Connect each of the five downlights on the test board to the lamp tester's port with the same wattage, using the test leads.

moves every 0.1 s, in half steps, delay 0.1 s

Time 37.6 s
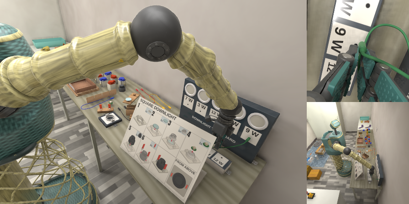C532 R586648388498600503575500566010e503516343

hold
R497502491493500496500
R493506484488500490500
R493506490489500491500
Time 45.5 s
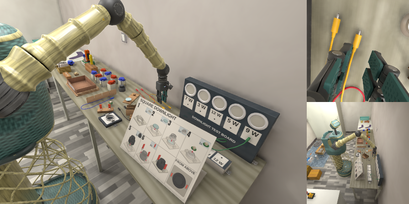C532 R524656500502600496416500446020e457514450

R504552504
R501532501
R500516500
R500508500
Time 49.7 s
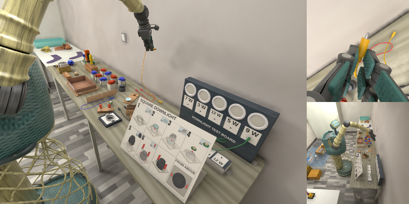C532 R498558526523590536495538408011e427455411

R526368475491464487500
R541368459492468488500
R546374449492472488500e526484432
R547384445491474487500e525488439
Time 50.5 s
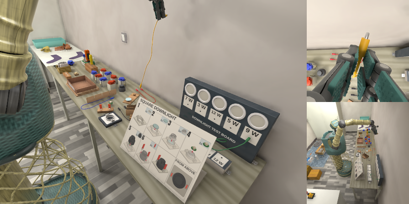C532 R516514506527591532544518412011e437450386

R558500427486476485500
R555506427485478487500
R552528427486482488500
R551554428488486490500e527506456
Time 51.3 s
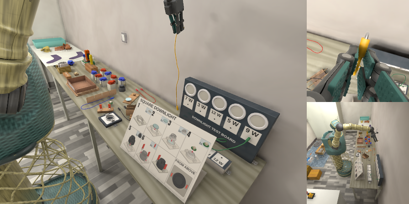C532 R538534473533591525565497424011e448452366

R525596433
R523590437496502498500e522514480
R525584436
R525582433494500500500
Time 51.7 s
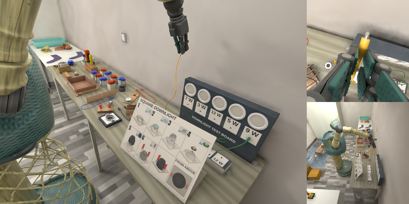C532 R544556458535591523565495424011e453455361

R525580427
R525578422494502503500
R531572419494502505500
R537570419494500505500e544532462
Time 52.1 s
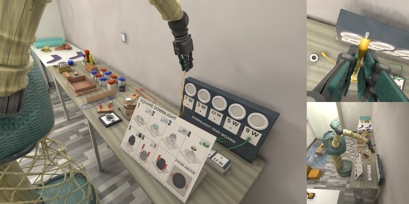C532 R550573442533592520564493424011e459459356

R545570417494500505500e549538459
R551570417494500505500e549542462
R557568417494502505500e551546464
R557568417493502507500
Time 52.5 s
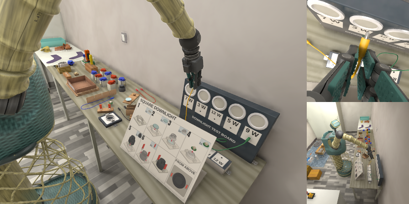C532 R560589424529594516565493424011e471469347

R557568417493500507500
R557568417494500505500
R556568420494500505500
R555568424494500505500e546562468
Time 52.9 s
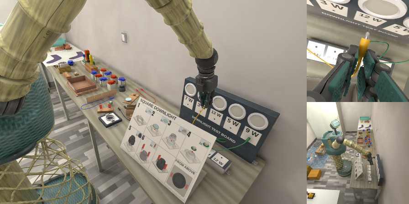C532 R573605405524596511565493424011e482481339

R553568437496500507500e546566473
R551568449496500507500e546570485
R546570468497500508500e547572495
R542570486500500511500
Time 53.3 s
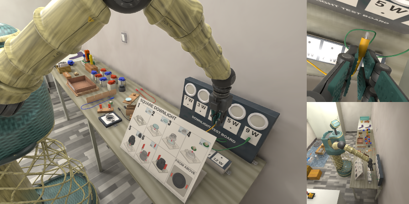C532 R585620392518598508565494425011e492497335

R540564499500500511500
R535556505500500508500
R529534514500500506500
R522512518
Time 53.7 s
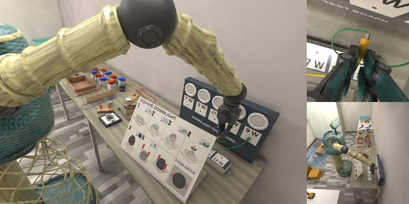C532 R593634391509599507566500424011e500511339

R512500513
hold
hold
hold
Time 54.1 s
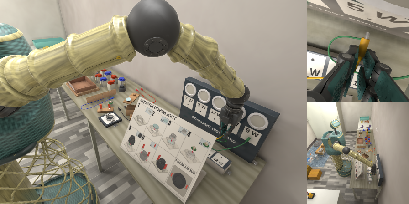C532 R596635393509599507566500424011e501513341

R503498506
R505498511
R508498514
R507498513
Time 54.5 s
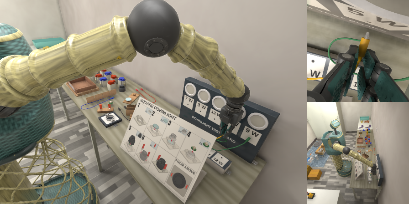C532 R597635395509599507566500424011e502513343

R507498510
R507498510
R507498510
R508496509501500499500
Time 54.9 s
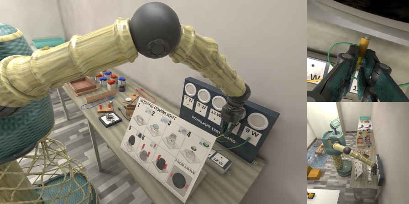C532 R599635396509599507565500424011e503515345

R505494506507500493500
R501494504510500488500
R500492500513500485500
R500488500512500486500
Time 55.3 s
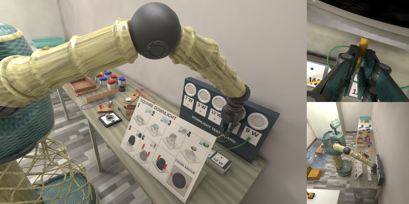C532 R599635397513598512566500424011e502513341

R500488503507500490500
hold
hold
hold
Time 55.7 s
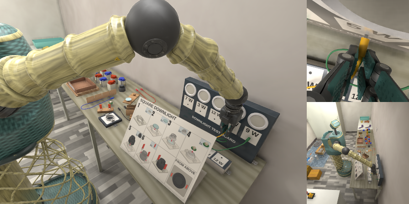C532 R599634397518597515565500424011e501512339

hold
R503496506
R505498506
R510498510
R512498513
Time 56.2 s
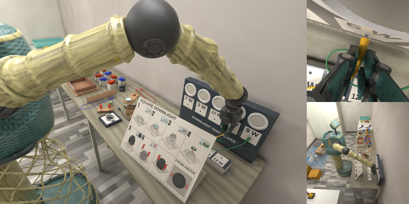C532 R599634397518597515566500425011e501513339

R514498515
R515498516
R512498513
hold
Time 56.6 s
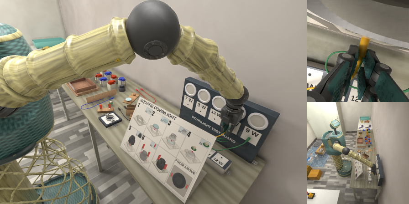C532 R600634398517597515566500425011e502514340

hold
R512498513
R512498516
hold
hold
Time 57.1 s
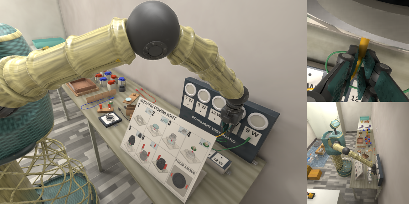C532 R600635398517597515566500424011e502514340

R504496507
R497496500
R496496501
R496496501
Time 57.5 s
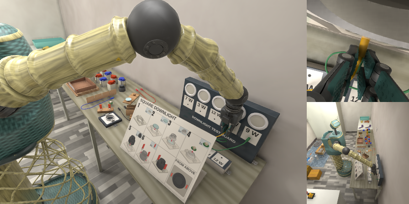C532 R600635398518597516565500424011e501513340

hold
R496496501
R499498501500500500500
hold
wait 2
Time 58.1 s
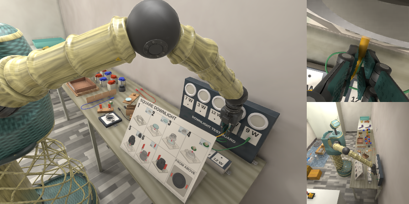C532 R600635398518597516565500424011e501513340

R497498500500500500515
hold
hold
hold
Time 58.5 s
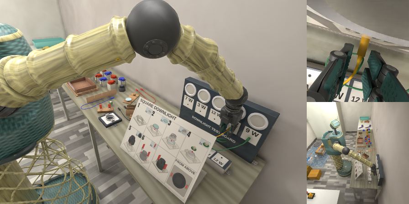C532 R600635398518597516565500424026e501513339

R499498501
hold
hold
R499498501
hold
R498498504500498500500
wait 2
R494480497
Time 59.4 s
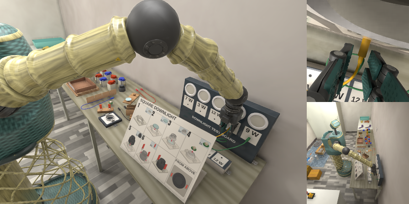C532 R600635398518597516566500425026e501513339

R486462491
R464450482501506501500
R440446482504516504508
R418454509510536510500
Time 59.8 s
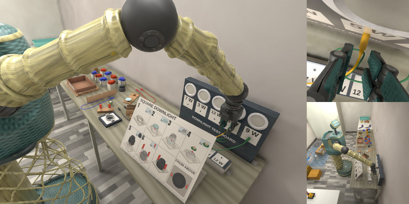C532 R593625395518597517562502421028e496503334

R400466542515556519513
R392476563516568526500e462434533
R392480569516572529503e463438543
R398488576516574529500e470446558
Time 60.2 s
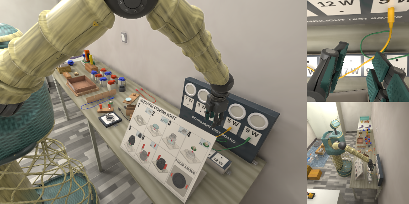C532 R574620405512597521525518405044e487488340

R408498586515574530500e478460570
R417512599513574532500e486476582
R424522606510572531500e493490589
R430528612509570533500e497498593
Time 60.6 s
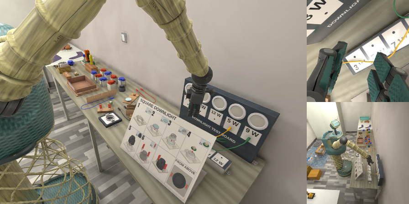C532 R555620424504596527467527409044e483481358

R434528614509570533500
R435530612507570534500
R435532610507568534500
R439544601505562531500
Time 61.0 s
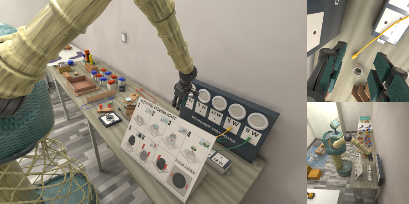C532 R540626448496595532421516441044e481483379

R448558587503552527500
R461572569502536520500
R474580546502522511500
R486568524
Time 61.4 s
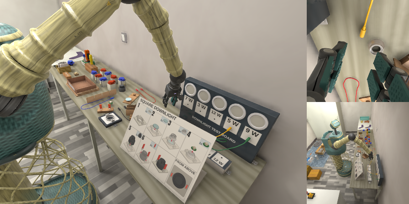C532 R531640465491593535404501471044e484492393

R491546511501502501500
R496522504
hold
hold
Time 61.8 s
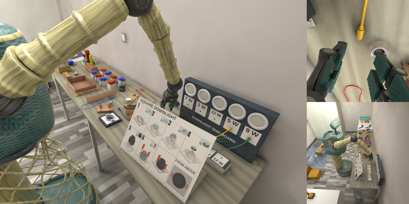C532 R529648467490593536403500474044e487497395

hold
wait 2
R500500500
hold
hold
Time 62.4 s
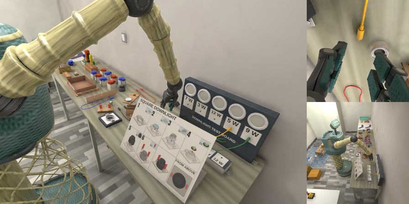C532 R529648467490593536404500474044e487497395

R501516499503494500488
R503536500507488502475
R506552503508484503500
R506558503506484503500e542564477
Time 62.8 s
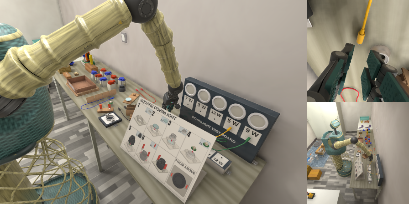C532 R530657467486591539406500465019e493505391

R501546501e529550487
R497528503503498500500e514528495
R499514501e507514499
R500508500e504508502
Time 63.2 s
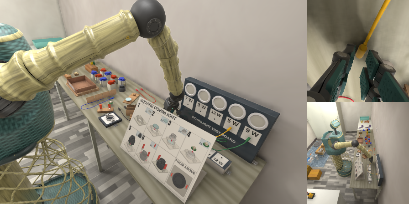C532 R530663467484591540407500463019e497512390

R500506500e501504501
Re500502500
hold
hold
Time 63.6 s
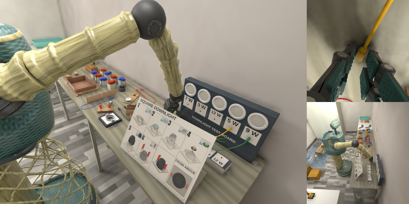C532 R530663467484590540407500463019e497513390

R499498501
R499496501500500500480
hold
R497498500
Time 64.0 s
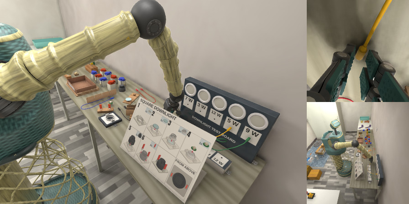C532 R530663467484590540407500463011e497512390

hold
hold
hold
R500486500499496499500
R500470497500490494500
